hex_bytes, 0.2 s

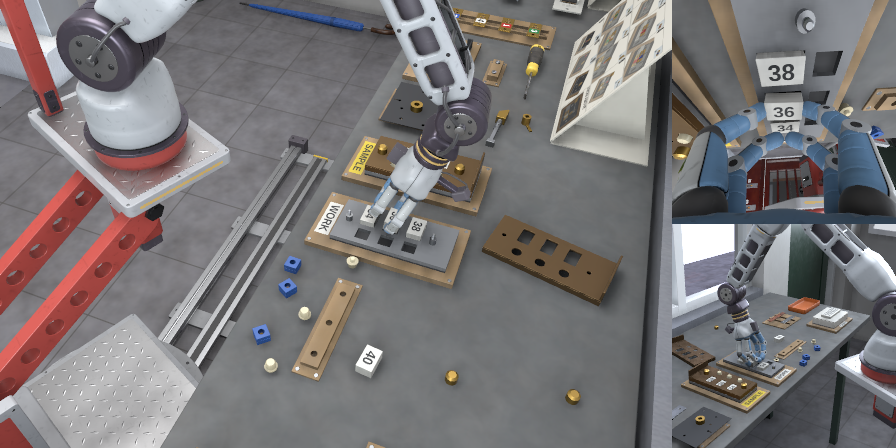R 95 779 774, -38 92 11, -38 -5 -92, 35, tips 18 -25 146, 18 26 146, -18 9 141, -18 -8 141. Base. Camera 830, 1 72 69, 100 -1 0

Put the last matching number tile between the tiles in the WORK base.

8147EC8008178427FBD86800800800800800800800800800800800800800800800
